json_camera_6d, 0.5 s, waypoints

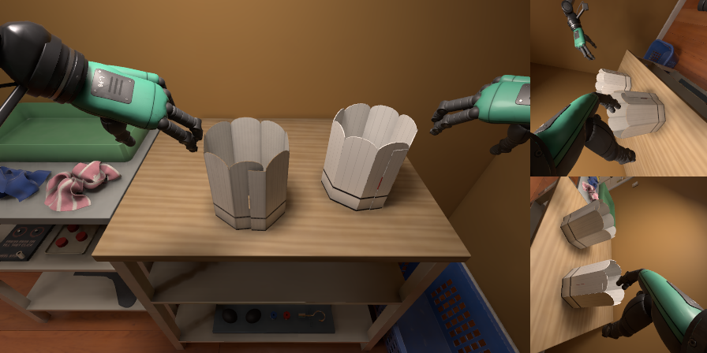R 341 -67 440, 14 26 95, -85 -46 25, 80, tips 15 -1 125, 24 94 126, 6 94 126, -10 40 66, -22 39 60. L -162 -55 406, -4 29 96, -100 -1 -3, 83, tips 15 3 124, 24 -95 125, 7 -96 125, -10 -40 66, -22 -39 59. Base. Head 0 36. Camera 1318, 0 -74 -67
{"right": {"position": [0.341, -0.067, 0.440], "rotation": [-0.503, 0.850, -0.156, -0.852, -0.458, 0.252], "gripper": 0.080, "thumb": [0.015, -0.001, 0.125], "index": [0.024, 0.094, 0.126], "middle": [0.006, 0.094, 0.126], "ring": [-0.010, 0.040, 0.066], "little": [-0.022, 0.039, 0.060]}, "left": {"position": [-0.162, -0.055, 0.406], "rotation": [0.003, 0.958, -0.287, -0.999, -0.008, -0.035], "gripper": 0.083, "thumb": [0.015, 0.003, 0.124], "index": [0.024, -0.095, 0.125], "middle": [0.007, -0.096, 0.125], "ring": [-0.010, -0.040, 0.066], "little": [-0.022, -0.039, 0.059]}, "base": [0.000, 0.000, 0.000], "head": [-0.001, 0.628]}

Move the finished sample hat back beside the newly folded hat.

{"right": {"position": [0.347, -0.061, 0.435], "rotation": [-0.502, 0.849, -0.164, -0.853, -0.456, 0.254], "gripper": 0.084, "thumb": [0.015, -0.003, 0.125], "index": [0.024, 0.096, 0.126], "middle": [0.006, 0.096, 0.126], "ring": [-0.010, 0.040, 0.066], "little": [-0.021, 0.039, 0.059]}, "left": {"position": [-0.162, -0.056, 0.407], "rotation": [0.003, 0.958, -0.287, -0.999, -0.007, -0.035], "gripper": 0.083, "thumb": [0.015, 0.002, 0.124], "index": [0.024, -0.095, 0.125], "middle": [0.007, -0.095, 0.125], "ring": [-0.010, -0.041, 0.066], "little": [-0.022, -0.039, 0.059]}, "base": [0.000, 0.000, 0.000], "head": [-0.001, 0.628]}
